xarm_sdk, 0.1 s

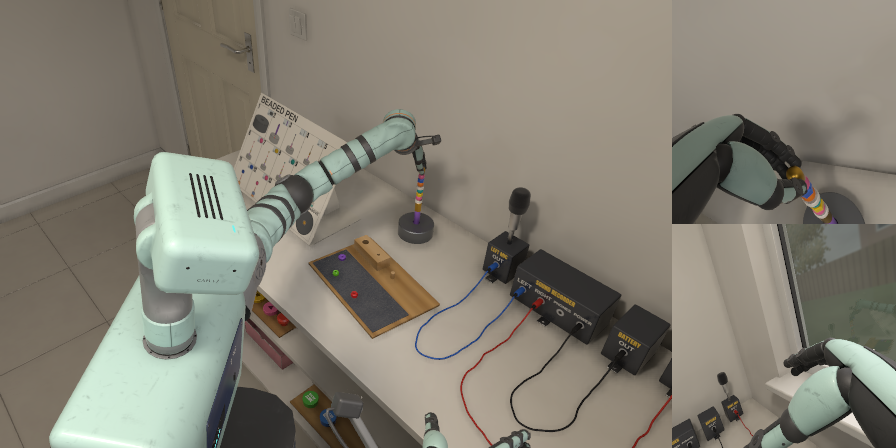R 433 -111 438, 36 82 -44, 93 -30 21, 81, tips 13 -10 103, 18 89 104, 3 90 105. L 411 777 215, 34 1 -94, 3 -100 0, 9, tips 13 -27 104, 21 -48 106, 5 -48 106. Base. Camera 318 -456 981, -8 78 -62, 99 10 0
right.set_servo_cartesian([432.8, -111.4, 438.1, 154.4, -60.6, 95.1])
right.set_gripper_position(850)
right.move_thumb(12.6, -10.3, 103.3)
right.move_index(17.8, 89.0, 104.3)
right.move_middle(3.4, 89.6, 105.3)
left.set_servo_cartesian([410.8, 776.8, 214.9, 179.8, -19.7, 1.9])
left.set_gripper_position(92)
left.move_thumb(13.0, -26.6, 104.5)
left.move_index(20.6, -48.1, 105.6)
left.move_middle(5.3, -47.6, 105.5)
base.move(0.0, 0.0, 0.0)

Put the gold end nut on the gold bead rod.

right.set_servo_cartesian([433.2, -110.8, 438.1, 154.5, -60.5, 94.9])
left.set_servo_cartesian([411.8, 778.7, 214.8, 179.8, -20.0, -25.0])
left.set_gripper_position(0)
left.move_thumb(13.5, -36.1, 100.9)
left.move_index(19.2, -42.6, 103.7)
left.move_middle(5.5, -43.8, 103.1)
